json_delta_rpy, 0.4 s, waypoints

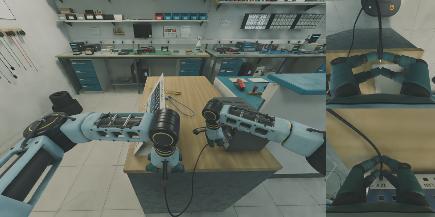R 492 -245 875, 2 -28 -96, 100 6 0, 0, tips 19 -4 132, 19 7 132, -19 10 131, -19 -8 131. L 333 0 943, 5 0 -100, 0 100 0, 5, tips 19 9 108, 19 -12 109, -19 -6 107, -19 6 107. Base. Camera 141 2 1353, 80 2 -60, 2 -100 0

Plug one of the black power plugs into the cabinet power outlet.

{"right": {"position": {"x": 0.3, "y": -6.8, "z": -0.5}, "rotation": {"roll": 0.0, "pitch": 0.0, "yaw": -0.1}, "thumb": {"thumb_x": 0.0, "thumb_y": 18.5, "thumb_z": -10.5}, "index": {"index_x": 0.0, "index_y": -27.3, "index_z": -17.0}, "middle": {"middle_x": 0.0, "middle_y": -24.4, "middle_z": -13.6}, "ring": {"ring_x": 0.0, "ring_y": 24.6, "ring_z": -14.1}}, "left": {"position": {"x": 0.0, "y": 0.1, "z": 0.0}, "rotation": {"roll": 0.1, "pitch": 0.0, "yaw": 0.0}, "grip": 0.00, "thumb": {"thumb_x": 0.0, "thumb_y": -3.2, "thumb_z": -1.7}, "index": {"index_x": 0.0, "index_y": 6.0, "index_z": -4.0}, "middle": {"middle_x": 0.0, "middle_y": 3.3, "middle_z": -2.3}, "ring": {"ring_x": 0.0, "ring_y": -3.3, "ring_z": -2.3}}, "base": {"forward": 0.2, "left": 0.0, "turn_left": 0.0}}
